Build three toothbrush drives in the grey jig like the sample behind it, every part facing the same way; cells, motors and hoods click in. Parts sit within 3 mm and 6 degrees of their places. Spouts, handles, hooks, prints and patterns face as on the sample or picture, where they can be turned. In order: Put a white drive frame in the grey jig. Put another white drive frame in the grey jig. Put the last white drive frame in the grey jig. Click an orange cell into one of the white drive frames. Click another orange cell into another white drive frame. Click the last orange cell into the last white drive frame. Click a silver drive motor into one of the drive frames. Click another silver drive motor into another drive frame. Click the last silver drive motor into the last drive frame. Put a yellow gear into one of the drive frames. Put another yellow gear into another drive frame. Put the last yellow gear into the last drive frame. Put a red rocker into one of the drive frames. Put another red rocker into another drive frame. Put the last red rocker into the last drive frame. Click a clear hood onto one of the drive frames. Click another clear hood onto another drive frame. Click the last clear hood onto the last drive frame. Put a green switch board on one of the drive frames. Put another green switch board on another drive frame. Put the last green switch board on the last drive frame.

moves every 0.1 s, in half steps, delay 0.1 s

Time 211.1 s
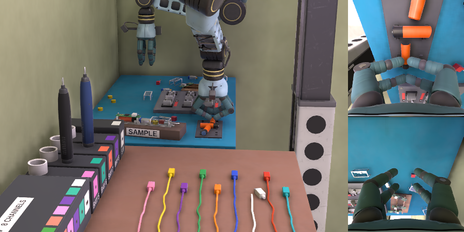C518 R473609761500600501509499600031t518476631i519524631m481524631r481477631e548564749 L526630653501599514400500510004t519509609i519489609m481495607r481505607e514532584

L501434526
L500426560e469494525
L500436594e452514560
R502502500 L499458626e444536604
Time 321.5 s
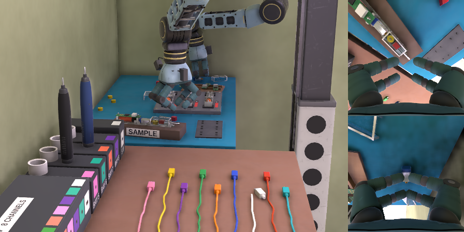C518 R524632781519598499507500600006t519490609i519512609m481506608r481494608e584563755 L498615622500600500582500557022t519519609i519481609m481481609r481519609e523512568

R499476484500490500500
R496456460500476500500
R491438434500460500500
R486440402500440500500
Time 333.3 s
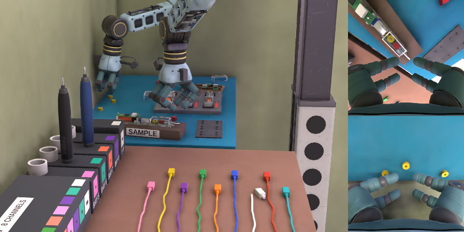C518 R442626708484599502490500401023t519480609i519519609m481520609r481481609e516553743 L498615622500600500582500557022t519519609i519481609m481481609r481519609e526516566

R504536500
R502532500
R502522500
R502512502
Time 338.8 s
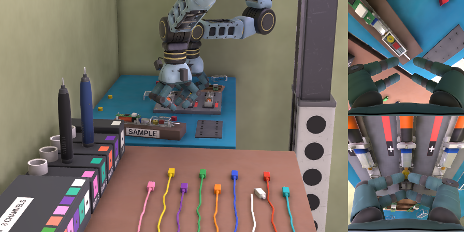C518 R511628714501599516400500509004t519490609i519511609m481507608r481494608e571573753 L498615622500600500582500557022t519519609i519481609m481481609r481519609e526516566

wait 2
R502504502m500498499
Rt500501500i500498499m500499500r500501500
Rt500499500i500501500m500501500r500499500
Rt500497500i500503500m500503500r500497500
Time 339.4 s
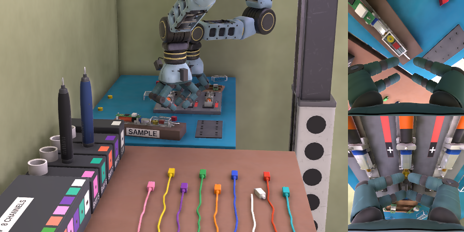C518 R511629714501599516400500509005t519490609i519511609m481507608r481493608e571573753 L498615622500600500582500557022t519519609i519481609m481481609r481519609e526516566

Rt500495500i500505500m500505500r500495500
Rt500490500i500511500m500511500r500489500
Rt500493500i500507500m500510501r500490501
Ri500504500
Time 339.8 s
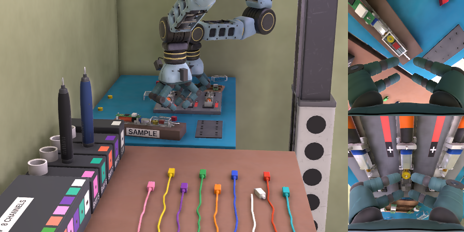C518 R511629715501599516400500509022t519481609i519519609m481516608r481484608e571573753 L498615622500600500582500557022t519519609i519481609m481481609r481519609e526516566

Rr500496501
hold
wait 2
R502494506498504500500 L500502504500496500500i500499500m500499500r500501500
R503482516498512500500 L496502508500486500500
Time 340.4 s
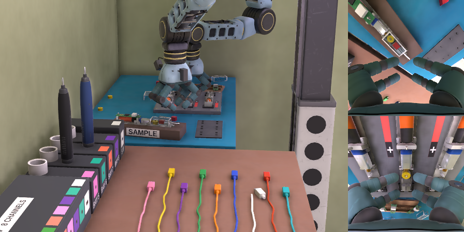C518 R511629715501599516400500509023t519480609i519520609m481519609r481481609e571573753 L498615622500600500582500557022t519519609i519481609m481481609r481519609e526516566

R506458542496532500500 L491500522498464500500
R507438572494554500500 L482500539498440500500
R510432604492580502500 L470498559498412500500
R513440628492598504500 L463498576498390498500
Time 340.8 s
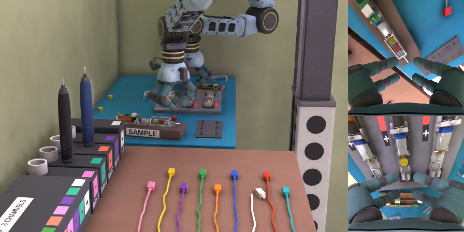C518 R512621722504599512405500531023t519480609i519520609m481519609r481481609e577572755 L496615626501600499566500575023t519519609i519480609m481480609r481520609e521519569

R514464642492612504500 L455498584500376498500e436530553
R512484646494618506500 L450500588500370498500
R510498644496618508500 L444500590500368498500
R508502638498614510500e525496469 L440502589502368498500
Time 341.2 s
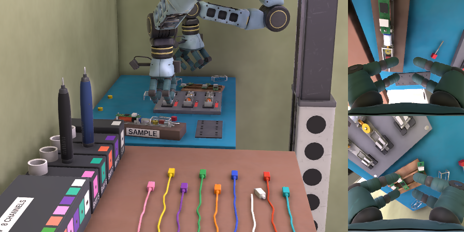C518 R514614743506600503437502578023t519480609i519520609m481519609r481481609e585570754 L489614639502600500508500600023t519519609i519480609m481480609r481520609e512523576

R507504622500602508500e507500472 L436504589502368498500
R504504600502584506500 L434508587502368500500
R503504566502558504500 L429510583502366500500
R502504538502534504500 L427512579502366500500
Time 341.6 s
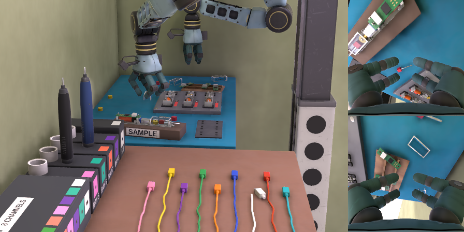C518 R514614766502600499500501600023t519480609i519520609m481519609r481481609e587570748 L476615656504600503426501568023t519519609i519480609m481480609r481520609e502532592

L425514573504366502500
L423516569504368502500e477528577
L423518565504368502500
L422520561502368504500
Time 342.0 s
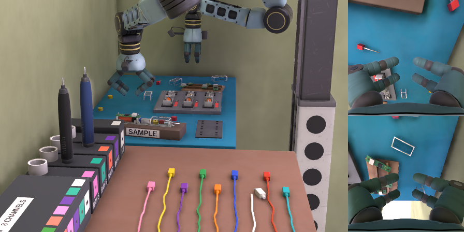C518 R514615770500600499510501600023t519480609i519520609m481519609r481481609e587570747 L465617668501600506400501503023t519519609i519480609m481480609r481520609e499537602

L426522557502370504500
L430524551502374504500
L440522543502390504500
L453522532500410504500
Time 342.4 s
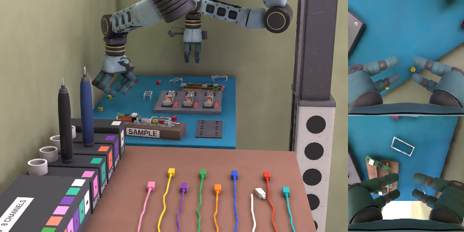C518 R514615770500600499509501600023t519480609i519520609m481519609r481481609e587570747 L450621680495600505434501425023t519519609i519480609m481480609r481520609e497542622

L471524519500440504500
R502502500 L484528509500466504500
L492524500500486504500
L496518498
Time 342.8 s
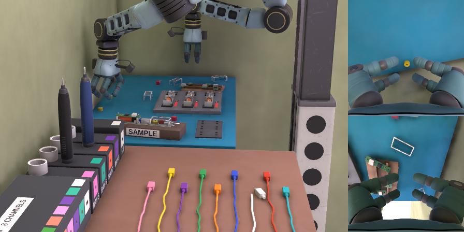C518 R514615770500600499509501600023t519480609i519520609m481519609r481481609e587570747 L445624683493600503463501407023t519519609i519480609m481480609r481520609e497543629

hold
hold
L502502500
hold
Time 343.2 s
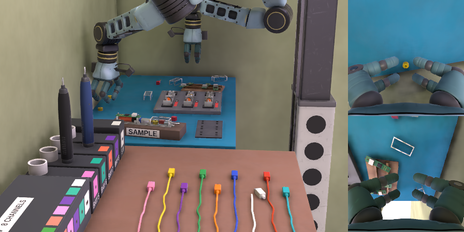C518 R514615770500600499509501600023t519480609i519520609m481519609r481481609e587570747 L444626683492600503465500406023t519519609i519480609m481480609r481520609e498544630

hold
hold
hold
L502502498
R502500498
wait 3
L502508500
L502518500
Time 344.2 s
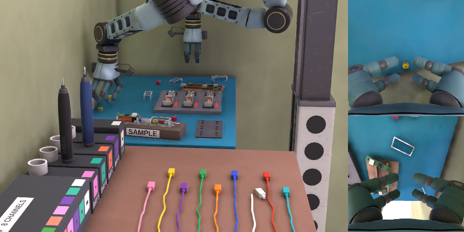C518 R514615769500600499509501600023t519480609i519520609m481519609r481481609e587570747 L444627683492600503465500406023t519519609i519480609m481480609r481520609e498544630

L502530500
L500538500
L500534500498498500500
L500524500
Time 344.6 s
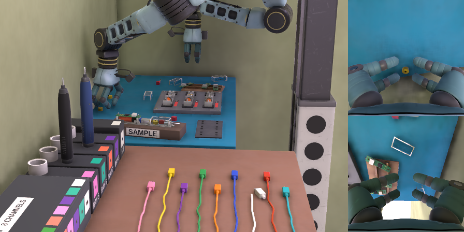C518 R514615769500600499509501600023t519480609i519520609m481519609r481481609e587570747 L444632683492600503465500406023t519519609i519480609m481480609r481520609e499545633

hold
L502506500
hold
hold
hold
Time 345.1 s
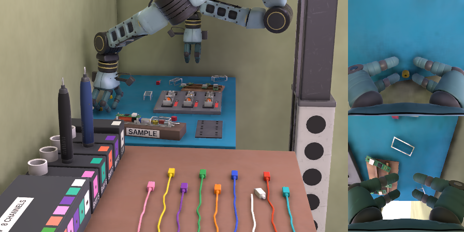C518 R514615769500600499509501600023t519480609i519520609m481519609r481481609e587570747 L444634683492600502466499406023t519519609i519480609m481480609r481520609e500545637

Lt500495500i500505500m500505500r500495500
hold
Lt500495500i500505500m500505500r500495500
Lt500495500i500505500m500505500r500495500
Lt500495500i500505500m500505500r500495500
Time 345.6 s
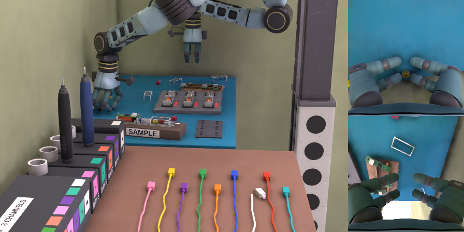C518 R514615769500600499509501600023t519480609i519520609m481519609r481481609e587570747 L444634683492600502466499406013t519514609i519485609m481485609r481515609e500545637

Lt500495500i500505500m500505500r500495500
Lt500495500i500505500m500505500r500495500
Lt500495500i500505500m500500499r500500499
Lt500496500i500505500r500501500
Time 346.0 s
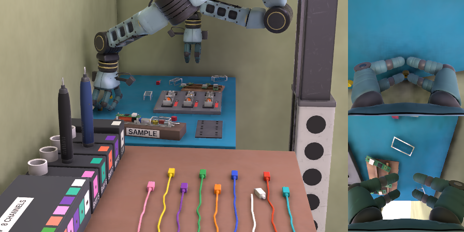C518 R514615769500600499509501600023t519480609i519520609m481519609r481481609e587570747 L444634683492600502466499406001t519508609i519491609m481489610r481511610e500545636

Lt500500499i500501499m500503498r500498498
Lt500499498i500502497m500505498r500495498
Li500502498
hold
hold
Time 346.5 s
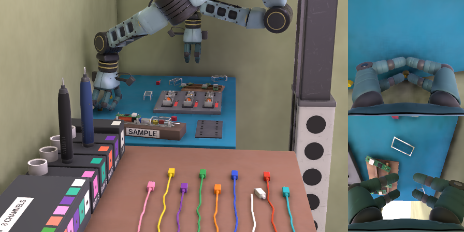C518 R514615769500600499509501600023t519480609i519520609m481519609r481481609e587570747 L444634683492600502466499406000t519506608i519493608m481489609r481511609e500545636

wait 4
L508502498
L520502497
L534502495
L544502494
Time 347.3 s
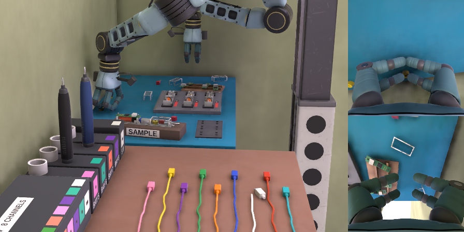C518 R514615770500600499509501600023t519480609i519520609m481519609r481481609e587570747 L446634683492600502466499406000t519506608i519493609m481489610r481510610e500546635

L550502494
L552502496
L548502496
L542502496
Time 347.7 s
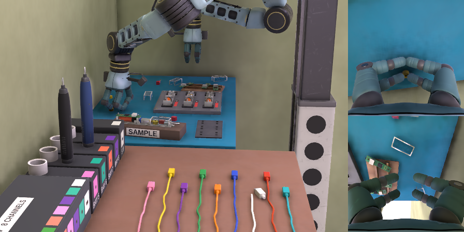C518 R514615769500600499509501600023t519480609i519520609m481519609r481481609e587570747 L454634682491600502466499406000t519506608i519493609m481489610r481510610e501548626

L530502497
L518504497
hold
hold
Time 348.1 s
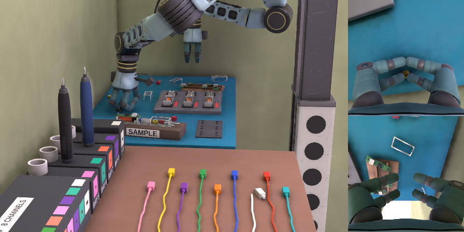C518 R514615769500600499509501600023t519480609i519520609m481519609r481481609e587570747 L459634682492600502466499406000t519506608i519493609m481489610r481510610e502549622

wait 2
Lr500496498
Lt500502500i500498499m500501498r500499498
Lt500509500i500492500m500495499r500505499
Lt500510500i500488500m500492499r500509499
Lt500511500m500492500r500509500
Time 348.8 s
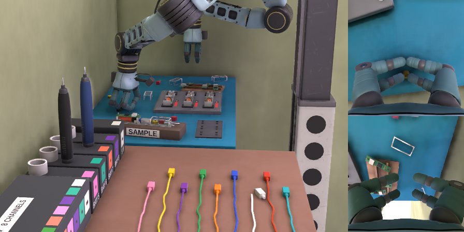C518 R514615769500600499509501600023t519480609i519520609m481519609r481481609e587570747 L459634682492600502466499406003t519509609i519490608m481489609r481511609e502549622

hold
hold
hold
hold
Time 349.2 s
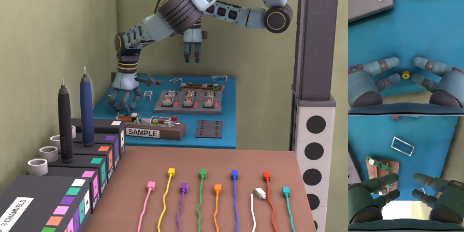C518 R514615769500600499509501600023t519480609i519520609m481519609r481481609e587570747 L459634682492600502466499406023t519520609i519481609m481481609r481520609e502549622

hold
L498494502502504502500
L492484504502508502500
L478464511502518506500
L467448517502528508500
L461446522504534508500
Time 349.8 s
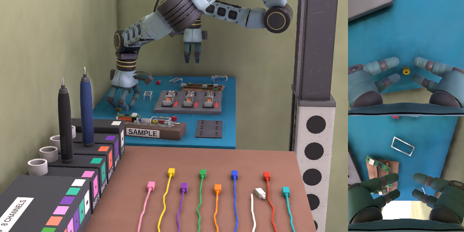C518 R514615769500600499509501600023t519480609i519520609m481519609r481481609e587570747 L457631683491600504461500408023t519520609i519481609m481481609r481520609e501548621

L463460520504534508500
L475484513504524506500
L486502509502514504500
L496512504
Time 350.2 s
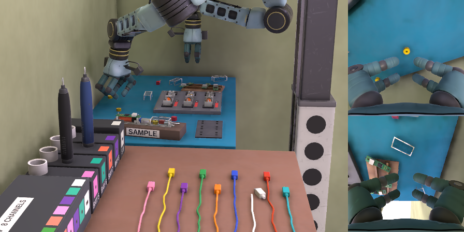C518 R514615769500600499509501600023t519480609i519520609m481519609r481481609e587570747 L451624686487599508444500417023t519520609i519481609m481481609r481520609e498544622

L500512500
hold
hold
hold
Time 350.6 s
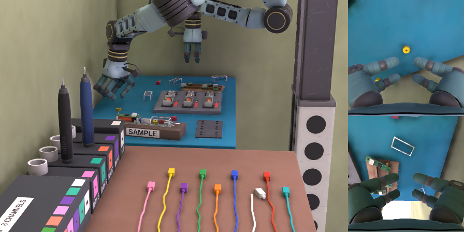C518 R514615769500600499509501600023t519480609i519520609m481519609r481481609e587570747 L450625687487599509442500418023t519520609i519481609m481481609r481520609e498544623

L502510500
L502520498500502500500
L502534498
L502540498
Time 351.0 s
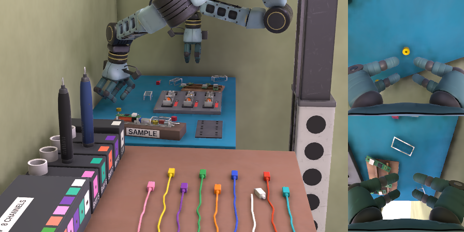C518 R514615769500600499509501600023t519480609i519520609m481519609r481481609e587570747 L450628686487599509442500419023t519520609i519481609m481481609r481520609e499545624

L502534500
L502524498
L502514500
hold
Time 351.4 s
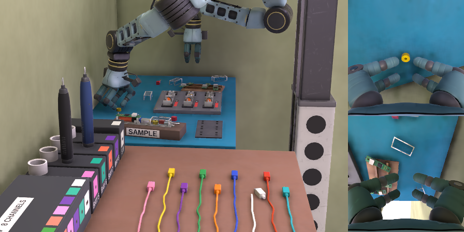C518 R514615769500600499509501600023t519480609i519520609m481519609r481481609e587570747 L450633686487599509442500419023t519520609i519481609m481481609r481520609e500547627

hold
hold
Lt500496500i500505500m500505500r500495500
hold
Lt500496500m500505500r500495500
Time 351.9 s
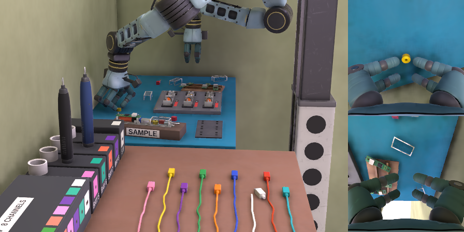C518 R514615769500600499509501600023t519480609i519520609m481519609r481481609e587570747 L450633686487599509442500419019t519518609i519483609m481483609r481518609e500547627

Lt500496500i500505500m500505500r500495500
Lt500496500m500505500r500495500
Lt500496500i500505500m500505500r500495500
Lt500496500i500505500m500505500r500495500
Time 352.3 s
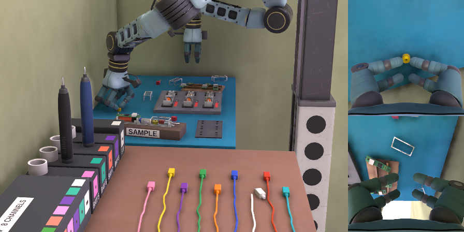C518 R514615769500600499509501600023t519480609i519520609m481519609r481481609e587570747 L450633686487599509442500419009t519513609i519488609m481489609r481512609e500547627

Li500502500m500505500r500495500
Lt500501500i500498500m500505500r500495500
Lt499500500i500501500m500500499r500499500
Lt500498499i500504498m500502498r500498498
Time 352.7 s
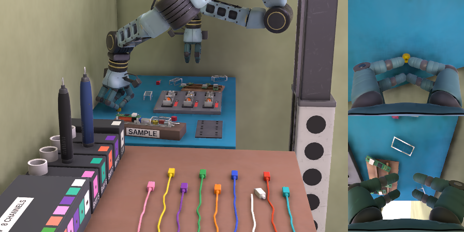C518 R514615769500600499509501600023t519480609i519520609m481519609r481481609e587570747 L450633686487599509442500419006t518511608i519489609m481493609r481507609e500547627

Lt500497499i500505498m500503497r500497497
hold
hold
L506494502502504500500
L516482509502510500500
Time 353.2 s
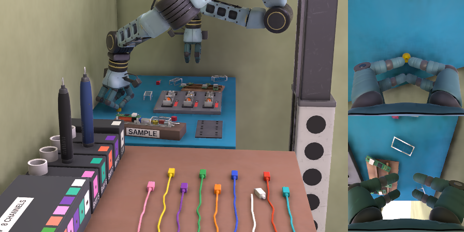C518 R514615769500600499509501600023t519480609i519520609m481519609r481481609e587570747 L450633686487599509442500419005t518511609i519490609m481494608r481507608e500547627

L537458526502526500500
L564440545500542500500
L597440566500564500500
L623454581500582500500
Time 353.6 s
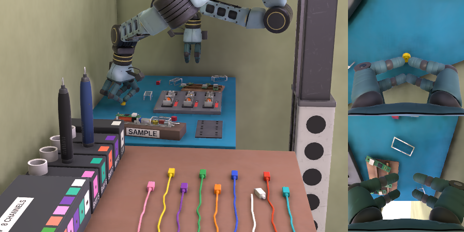C518 R514615769500600499509501600023t519480609i519520609m481519609r481481609e587570747 L455627690488599511432500427005t518511609i519490609m481494608r481507608e499545623

L638478590500592500500e493494526
L642496592500594498500
L634510583500588498500
L615516571500576498500
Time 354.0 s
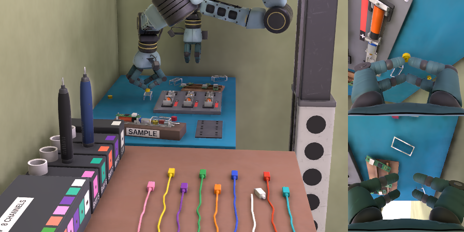C518 R514615769500600499509501600023t519480609i519520609m481519609r481481609e587570747 L478621705495599515405499470005t518511609i519490609m481494608r481507608e498544626

L584518549500554500500
L553518530500534500500
L527514513
R500502498 L510510504
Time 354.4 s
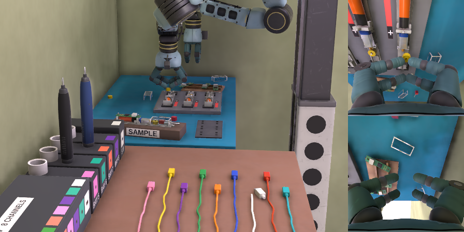C518 R514615770500600499509501600023t519480609i519520609m481519609r481481609e587570747 L494623716501599516400499507005t518511609i519490609m481494608r481507608e500546634

L502506502
L500504500
hold
hold
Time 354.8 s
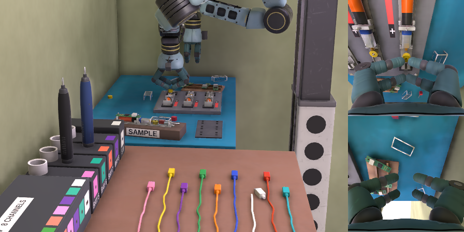C518 R514615769500600499509501600023t519480609i519520609m481519609r481481609e587570747 L495625716501599516400500509005t518511609i519490609m481494608r481507608e500547635

hold
L502504500
L502508500
L502510500
L502512500
L502514500
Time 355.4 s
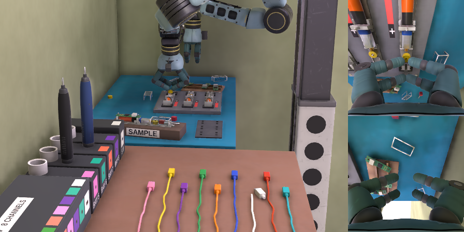C518 R514615769500600499509501600023t519480609i519520609m481519609r481481609e587570747 L495626716501599516400500509005t518511609i519490609m481494608r481507608e501547636

L502516498
L500516498
hold
hold
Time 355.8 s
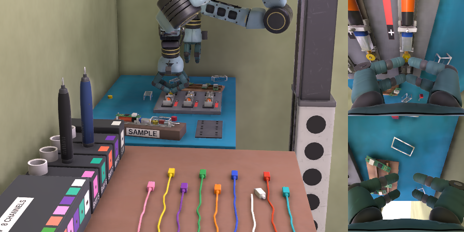C518 R514615769500600499509501600023t519480609i519520609m481519609r481481609e587570747 L495628716501599516400500509005t518511609i519490609m481494608r481507608e501548636

L502502500
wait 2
Lt500498499i500503498m500502499r500499499
Lt500499500i500501500m500501500r500499500
Lt500502500i500498500m500498500r500502500
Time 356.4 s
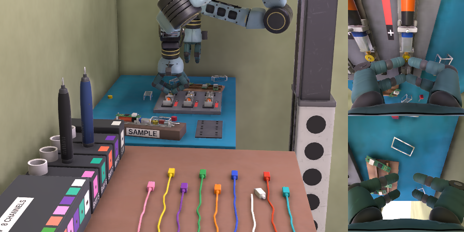C518 R514615769500600499509501600023t519480609i519520609m481519609r481481609e587570747 L495628716501599516400500509005t518511609i519490609m481494608r481507608e501548636

Lt500504500i500496500m500496500r500504500
Lt500507500i500493500m500491500r500509500
Lt500507500i500492500m500489500r500511500
hold
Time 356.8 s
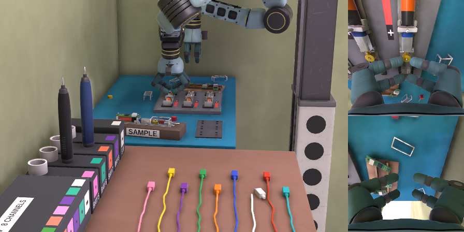C518 R514615769500600499509501600023t519480609i519520609m481519609r481481609e587570747 L495628716501599516400500509012t518515609i519487609m481490608r481511608e501548636

Li500496500r500505501
Lm500497501
hold
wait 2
R498502496500494500500 L500490492500496498500
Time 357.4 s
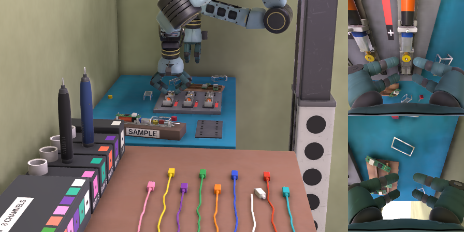C518 R514615769500600499509501600023t519480609i519520609m481519609r481481609e587570747 L495628716501599516400500509023t518520609i519480609m481481609r481519609e501548636

R492502492500486500500 L499474480502488498500
R477500483500462498500 L498444448502468500500
R459500474500434498500 L494422414502446500500
R438498461502404498500 L493422374502422500500
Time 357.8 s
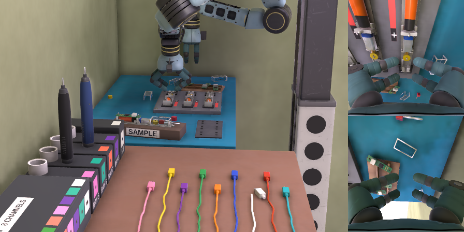C518 R512615768500600499501501600023t519480609i519520609m481519609r481481609e585570749 L495624713501599517400500502023t518520609i519480609m481480609r481519609e500547631

R420498449502382498500 L490438346504404500500
R408498442502368498500 L493470326502394500500
R401500440500364498500 L493494322502392502500e564482345
R399502436500362498500 L495512338502402502500e569480369
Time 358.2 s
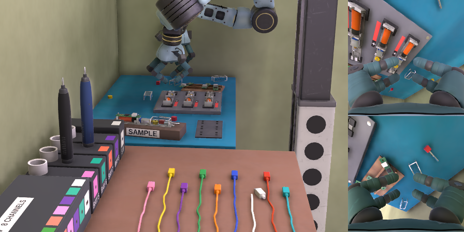C518 R497614759502600502431500573023t519480609i519520609m481519609r481481609e569571764 L493612685490598516417501444023t518520609i519480609m481480609r481519609e506543598

R395506434500362500500 L498518364500418502500e564478397
R393510428502360502500 L500516404500442500500
R393514424502360502500 L502510442498466500500
R393516418500362502500 L501506474
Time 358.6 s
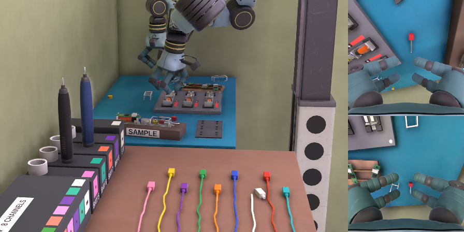C518 R481615749501600505400501508023t519480609i519520609m481519609r481481609e553569768 L492614664483598511448501414023t518520609i519480609m481480609r481519609e514541585

R392518414500362504500
R396522410500362504500 L502502498500498500500
R402524408500366506500
R416524415498380506500
